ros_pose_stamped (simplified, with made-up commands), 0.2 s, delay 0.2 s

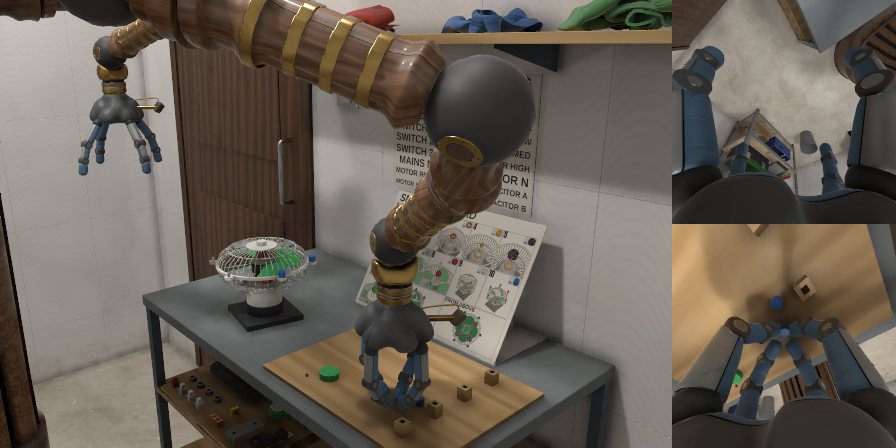R 468 -384 38, 0 0 -100, -100 7 0, 18, tips 0 -20 178, 22 1 179, 0 18 177, -18 0 177. L 562 559 325, 0 0 -100, 0 -100 0, 195, tips 0 110 179, 110 0 179, 0 -110 179, -110 0 179. Base. Camera -330 -930 634, 73 62 -28, 64 -77 -1
right_pose: {position: {x: 0.4677, y: -0.3840, z: 0.0379}, orientation: {x: -0.681, y: 0.733, z: 0.000, w: 0.001}}
right_gripper: {position: 0.0185}
right_thumb: {thumb_x: 0.0000, thumb_y: -0.0205, thumb_z: 0.1780}
right_index: {index_x: 0.0223, index_y: 0.0012, index_z: 0.1786}
right_middle: {middle_x: 0.0001, middle_y: 0.0176, middle_z: 0.1766}
right_ring: {ring_x: -0.0179, ring_y: -0.0001, ring_z: 0.1767}
left_pose: {position: {x: 0.5616, y: 0.5593, z: 0.3247}, orientation: {x: -1.000, y: 0.000, z: 0.001, w: 0.000}}
left_gripper: {position: 0.1954}
left_thumb: {thumb_x: 0.0000, thumb_y: 0.1098, thumb_z: 0.1788}
left_index: {index_x: 0.1097, index_y: 0.0000, index_z: 0.1788}
left_middle: {middle_x: 0.0000, middle_y: -0.1098, middle_z: 0.1788}
left_ring: {ring_x: -0.1098, ring_y: 0.0000, ring_z: 0.1788}
base: {forward: 0.0000, left: 0.0000, turn_left: 0.000}

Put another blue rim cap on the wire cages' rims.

right_pose: {position: {x: 0.4744, y: -0.3316, z: 0.1092}, orientation: {x: -0.681, y: 0.733, z: 0.000, w: 0.001}}
right_gripper: {position: 0.0156}
right_thumb: {thumb_x: 0.0000, thumb_y: -0.0176, thumb_z: 0.1767}
right_index: {index_x: 0.0188, index_y: -0.0017, index_z: 0.1775}
right_middle: {middle_x: 0.0001, middle_y: 0.0171, middle_z: 0.1765}
right_ring: {ring_x: -0.0182, ring_y: -0.0001, ring_z: 0.1775}
left_pose: {position: {x: 0.5613, y: 0.5595, z: 0.3248}, orientation: {x: -1.000, y: 0.000, z: 0.001, w: 0.000}}
